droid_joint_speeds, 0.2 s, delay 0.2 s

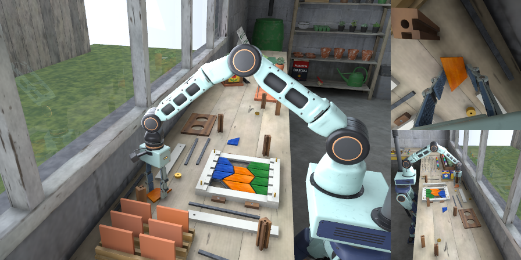R joints 10 52 14 81 -14 48 -60, 616 -9 25, 0 0 -100, 93 -37 0, 55. Torso joints 385. Base. Camera 246 835 708, 23 -87 -43, -96 -26 1

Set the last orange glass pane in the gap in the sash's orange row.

[0.01, -0.04, 0.01, 0.01, 0.01, 0.03, 0.00, 0.67, 0.000, 0.000, 0.000, 0.00]
